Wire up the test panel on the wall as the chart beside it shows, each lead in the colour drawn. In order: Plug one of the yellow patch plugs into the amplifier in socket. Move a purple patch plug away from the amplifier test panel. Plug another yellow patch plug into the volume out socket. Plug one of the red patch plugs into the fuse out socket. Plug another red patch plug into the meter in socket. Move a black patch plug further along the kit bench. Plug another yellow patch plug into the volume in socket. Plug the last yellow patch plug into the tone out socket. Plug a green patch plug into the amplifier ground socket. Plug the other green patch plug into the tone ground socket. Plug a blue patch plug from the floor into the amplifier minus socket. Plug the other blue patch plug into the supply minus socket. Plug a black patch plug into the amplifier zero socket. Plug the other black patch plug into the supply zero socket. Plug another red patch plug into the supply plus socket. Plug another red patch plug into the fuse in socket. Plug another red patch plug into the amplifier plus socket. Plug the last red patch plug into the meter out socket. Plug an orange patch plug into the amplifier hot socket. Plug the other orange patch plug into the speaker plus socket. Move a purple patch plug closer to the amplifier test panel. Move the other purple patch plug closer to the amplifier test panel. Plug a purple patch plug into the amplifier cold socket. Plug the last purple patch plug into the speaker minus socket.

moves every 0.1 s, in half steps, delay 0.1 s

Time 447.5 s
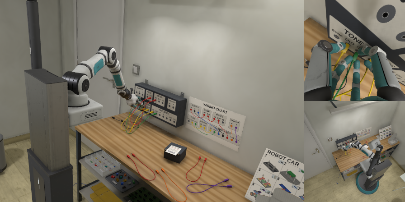C520 R489688735552568552552522418048t500451647i527491647m521530647r501511646l493490647e437568638

hold
Rt500522500r494509501l490496501
Rt500519498r494509500l490496500
Rt500521496r497504500l496498500
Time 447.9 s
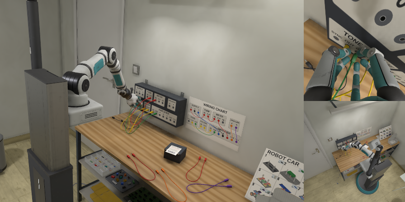C520 R490688735552568552552523418029t500477647i522493647m514519647r494520647l483486647e437568638

Rt500510498m499499500r497500500l498502500
Rt500497500r497497500l498505500
Rt500490502r497497500
Rt500491501r497498500l498504500
